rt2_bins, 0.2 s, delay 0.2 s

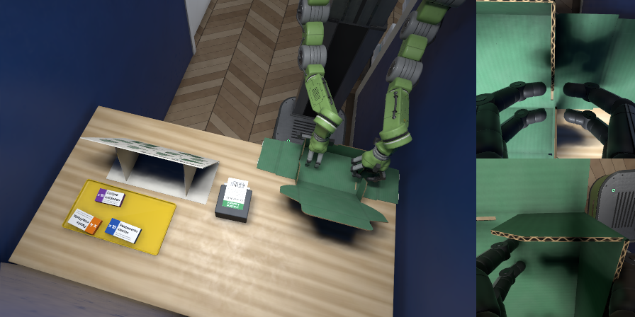R 503 -54 17, -1 6 -100, -100 3 1, 87, tips 19 -54 146, 18 49 147, -18 48 147, -18 -51 147. L 567 141 52, 13 0 -99, 3 100 0, 18, tips 19 16 130, 18 -19 131, -18 -19 131, -18 19 130. Base. Camera 1112 -249 1101, -42 -9 -90, -24 97 2

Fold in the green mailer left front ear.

0 128 129 128 128 128 128 119 128 128 128 128 128 128 128 127 128 128 128 128 128 128 128 128 128 128 238 128 126 128 128 130 128 128 130 128 128 125 128 128 128 128
